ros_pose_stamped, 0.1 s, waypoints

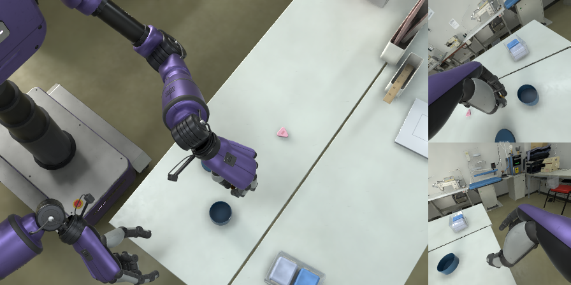R 798 -87 136, 44 58 -68, 79 -61 0, 68, tips 27 17 218, 27 147 219, 11 76 130, -17 70 116, -37 69 104. L 865 266 109, -1 0 -100, -96 -29 1, 3, tips 26 -65 217, 42 -94 219, 11 -95 219, -18 -75 98, -39 -74 89. Camera 1113 -90 1666, -24 27 -93, 78 63 -2
right_pose: {position: {x: 0.7984, y: -0.0872, z: 0.1360}, orientation: {x: -0.823, y: -0.407, z: -0.357, w: 0.175}}
right_gripper: {position: 0.0683}
right_thumb: {thumb_x: 0.0267, thumb_y: 0.0170, thumb_z: 0.2176}
right_index: {index_x: 0.0267, index_y: 0.1467, index_z: 0.2194}
right_middle: {middle_x: 0.0107, middle_y: 0.0762, middle_z: 0.1299}
right_ring: {ring_x: -0.0172, ring_y: 0.0704, ring_z: 0.1162}
right_little: {little_x: -0.0374, little_y: 0.0685, little_z: 0.1044}
left_pose: {position: {x: 0.8645, y: 0.2662, z: 0.1089}, orientation: {x: 0.803, y: -0.596, z: -0.003, w: 0.003}}
left_gripper: {position: 0.0035}
left_thumb: {thumb_x: 0.0261, thumb_y: -0.0649, thumb_z: 0.2170}
left_index: {index_x: 0.0419, index_y: -0.0941, index_z: 0.2194}
left_middle: {middle_x: 0.0111, middle_y: -0.0951, middle_z: 0.2188}
left_ring: {ring_x: -0.0179, ring_y: -0.0745, ring_z: 0.0984}
left_little: {little_x: -0.0388, little_y: -0.0735, little_z: 0.0891}

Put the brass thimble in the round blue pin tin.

right_pose: {position: {x: 0.7986, y: -0.0870, z: 0.1358}, orientation: {x: -0.822, y: -0.407, z: -0.357, w: 0.175}}
right_gripper: {position: 0.0685}
right_thumb: {thumb_x: 0.0267, thumb_y: 0.0168, thumb_z: 0.2176}
right_index: {index_x: 0.0267, index_y: 0.1471, index_z: 0.2194}
right_middle: {middle_x: 0.0107, middle_y: 0.0763, middle_z: 0.1309}
right_ring: {ring_x: -0.0175, ring_y: 0.0699, ring_z: 0.1154}
right_little: {little_x: -0.0370, little_y: 0.0684, little_z: 0.1040}
left_pose: {position: {x: 0.8686, y: 0.2366, z: 0.1086}, orientation: {x: 0.803, y: -0.596, z: 0.000, w: 0.000}}
left_gripper: {position: 0.0000}
left_thumb: {thumb_x: 0.0271, thumb_y: -0.0722, thumb_z: 0.2150}
left_index: {index_x: 0.0405, index_y: -0.0910, index_z: 0.2180}
left_middle: {middle_x: 0.0109, middle_y: -0.0928, middle_z: 0.2177}
left_ring: {ring_x: -0.0178, ring_y: -0.0743, ring_z: 0.0981}
left_little: {little_x: -0.0374, little_y: -0.0725, little_z: 0.0897}
